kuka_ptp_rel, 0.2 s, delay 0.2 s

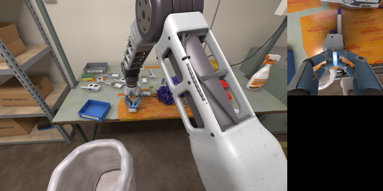R joints -20 47 93 0 40 117, 873 214 50, 1 0 -100, -11 -99 0, 10, tips 18 -13 146, 18 13 146, -18 13 146, -18 -12 147. Torso joints 365. Camera 312 185 604, 75 -5 -66, -6 -100 0

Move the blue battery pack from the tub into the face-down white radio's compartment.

GRIP(12.2)
SET_thumb({thumb_x 0.0, thumb_y -2.1, thumb_z 0.5})
SET_index({index_x 0.0, index_y 2.5, index_z 0.5})
SET_middle({middle_x 0.0, middle_y 2.5, middle_z 0.5})
SET_ring({ring_x 0.0, ring_y -2.5, ring_z 0.5})
